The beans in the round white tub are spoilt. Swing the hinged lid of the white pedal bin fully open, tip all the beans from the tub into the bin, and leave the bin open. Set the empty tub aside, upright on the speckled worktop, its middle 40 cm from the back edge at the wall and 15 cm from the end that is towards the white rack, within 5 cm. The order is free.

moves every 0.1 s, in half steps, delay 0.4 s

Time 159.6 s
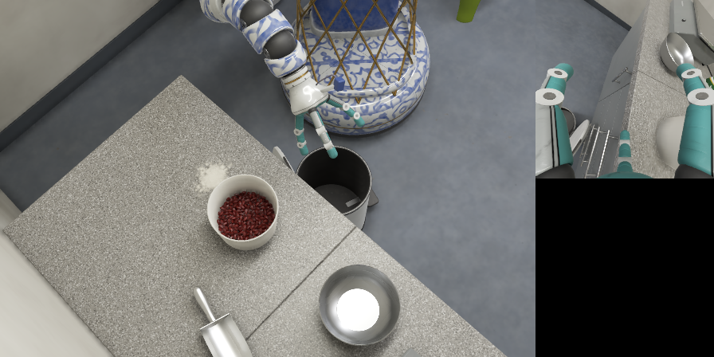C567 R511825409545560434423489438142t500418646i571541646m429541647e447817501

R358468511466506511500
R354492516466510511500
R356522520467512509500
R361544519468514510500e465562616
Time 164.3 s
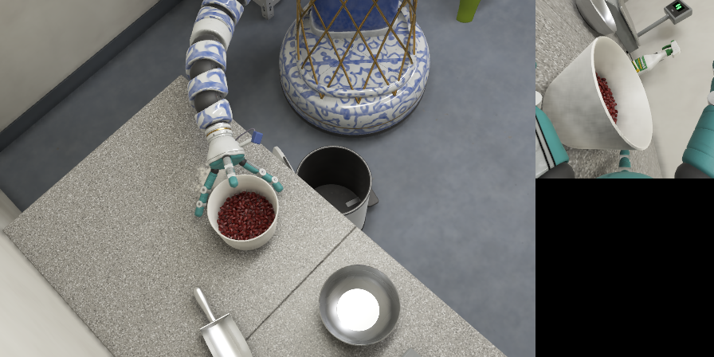C567 R463836376528515405419451468142t500391627i596555629m404555629e446845506

Rt500506507i489494510m510494509
Rt500520515i485492512m515492512
Ri485491511m515491511
Rt500520512i486492509m516491510
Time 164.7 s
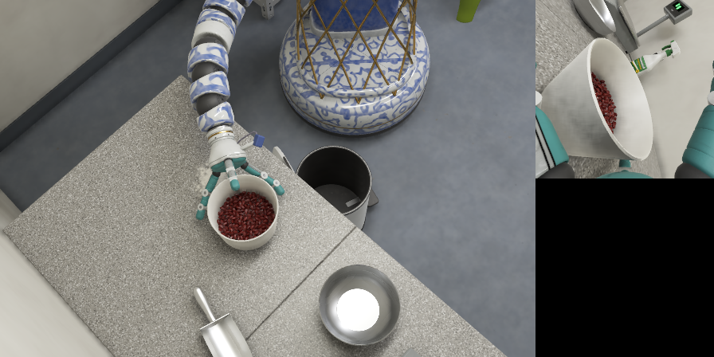C567 R464836376528515405419450468142t500391627i596555629m404555629e447845506

Rt500524511i487493507m516491509
Rt500524510i489494505m516490507
Rt500525509m516489507
Rt500525508i494497501
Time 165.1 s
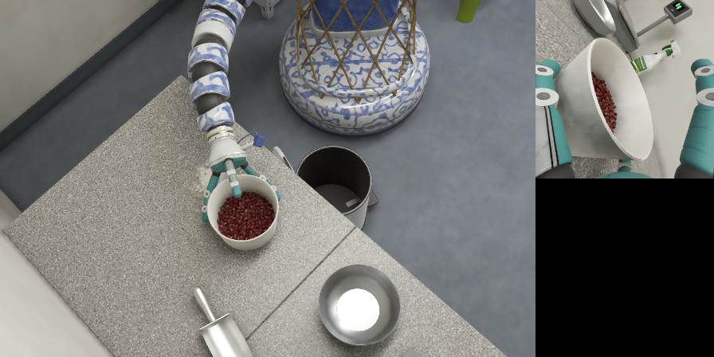C567 R464836376528515405419450468142t500411643i579546642m421546642e447845506

Rt500525507i495497501
Rt500525506i495497500
Rt500526506i495497500
Rt500526505i495497500
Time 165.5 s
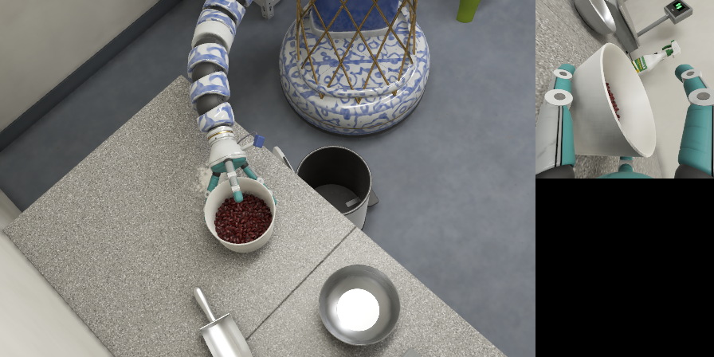C567 R464836376528515405419450468142t500422649i569540646m425548643e447845506

hold
hold
hold
hold
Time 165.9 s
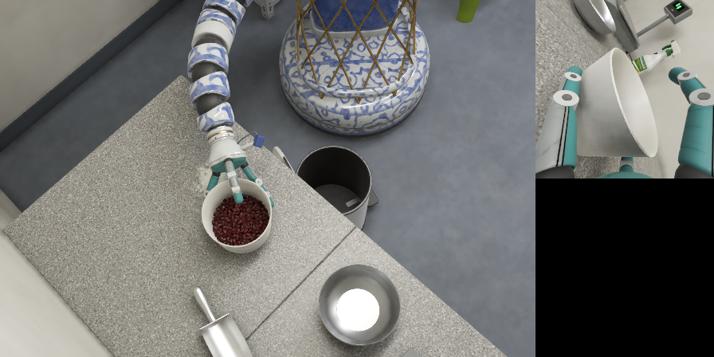C567 R464836376528515405419450468140t500430653i561535647m423552641e447845506

hold
R500496503
hold
hold
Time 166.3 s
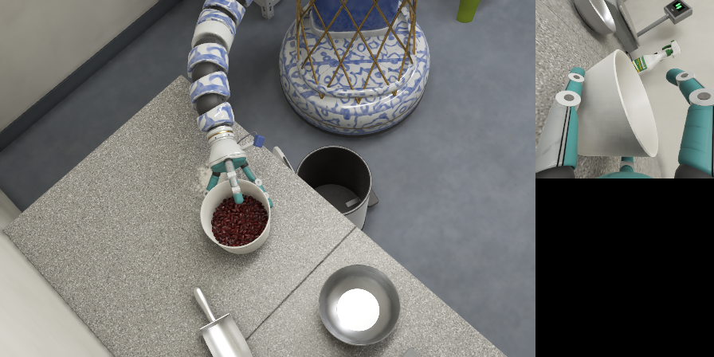C567 R463836376528515405419450468138t500432653i560535647m422553640e447845506

R503478505
R508462509500498500500
R517446517500496500500
R525440523500494500500
R524450522500494500500
R516468515
hold
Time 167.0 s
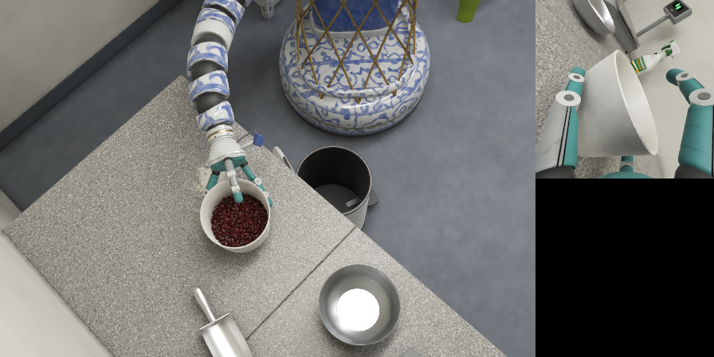C567 R464833376528516405419451468139t500431653i560535647m422552640e445843507

hold
hold
hold
R521480519499494502500
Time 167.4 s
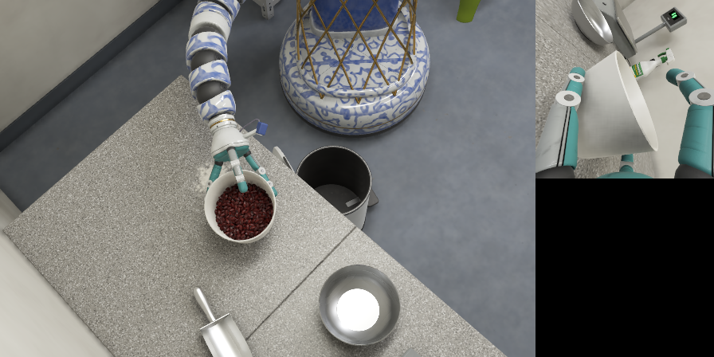C567 R467827379530516406420451466139t500431653i560535647m422552640e444840507

R541464535497490500500
R565452560497484500500e487484528
R584446578498478499500e488484537
R595454592500474500500
R602464603500472500500
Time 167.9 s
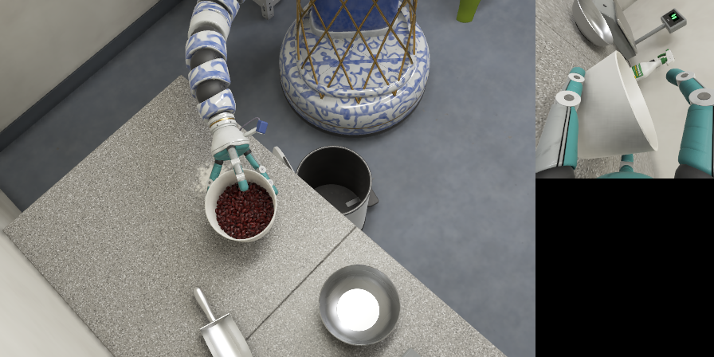C567 R468826380531516406420451465139t500431653i560535647m422552640e443839508

R607482612500470500500
R608502615500470500500
R606522617501472498500e523538567
R600540614500472497500e529548572
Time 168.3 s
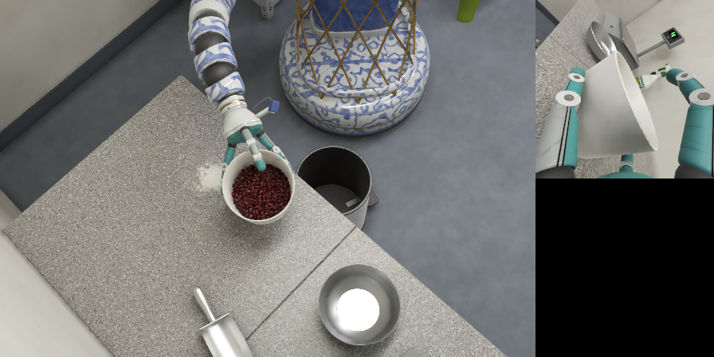C567 R480819391541516410424451457139t500431653i560535647m421552640e442837515

R596554613500474497500
R587574612501476496500
R578588604503480497500
R570600601503482497500
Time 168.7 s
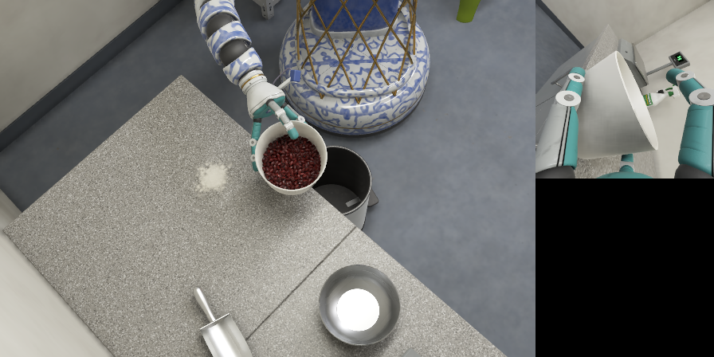C567 R496820408553516417431451447139t500431653i560535647m421552640e445841524

R564610596504484495500e552570591
R558618591504486495500
R552626585505488494500
R546628580505492494500
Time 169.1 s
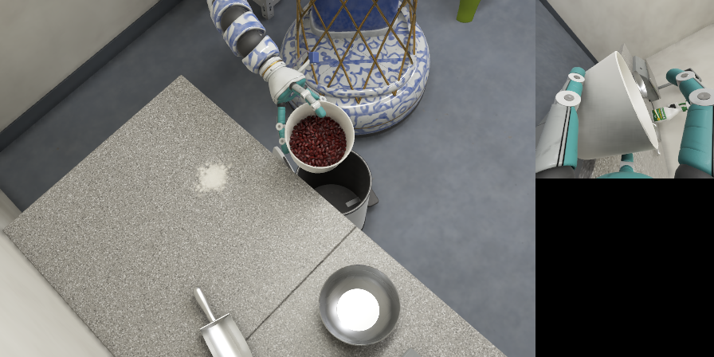C567 R508829422561516423436453440139t500431653i560535647m421552640e450848534

R541634577507494495500e559564589
R536636573507494495500e557560585
R532640572509496495500e556556581
R529640569509496495500e559556576
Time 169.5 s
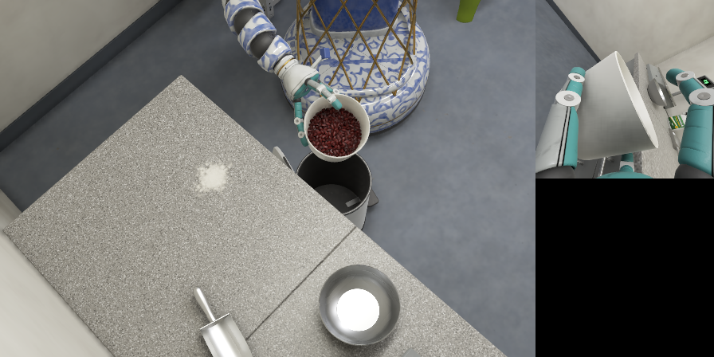C567 R517847436567516427439455434139t500431653i560535647m421552640e459859548

R527642565511498493500e559552571
R524646566511498493500e558550565
R523646564512500492500e558548559
R521646560512500492500e555544552
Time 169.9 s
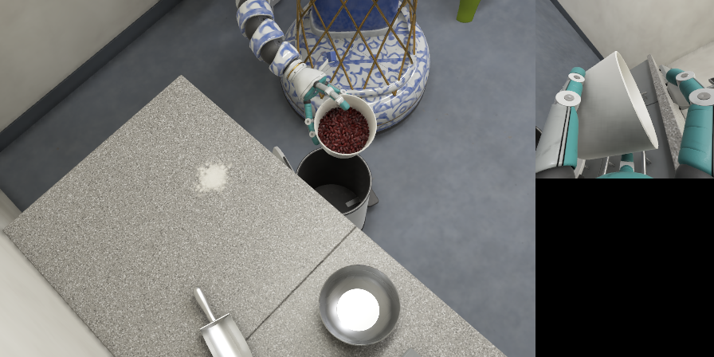C567 R524870448570516430440460431139t500432653i560535647m421552640e471871564

R519646559513502490500e542540544
R519644559516502490500e535538536
R519648559517502488500e532536531
R516646559520502488500
